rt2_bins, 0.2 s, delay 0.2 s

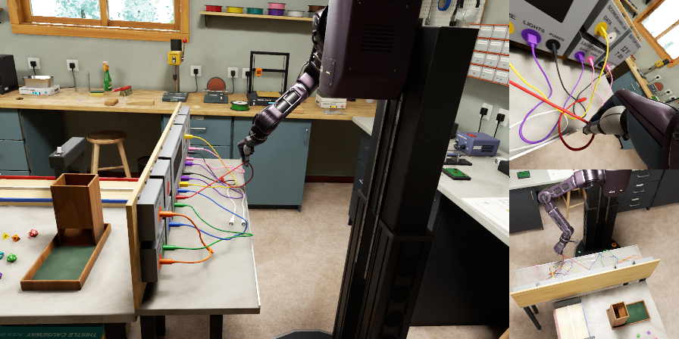R 269 -409 117, -7 -5 -100, 61 -79 -1, 0, tips 15 34 106, 14 41 105, 5 37 58, -8 34 51, -18 34 46. Base. Camera 357 869 611, -9 -92 -38, -100 7 6

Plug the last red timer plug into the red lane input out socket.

0 129 115 128 127 128 134 255 128 128 128 128 128 128 128 128 128 128 128 128 128 128 128 128 128 128
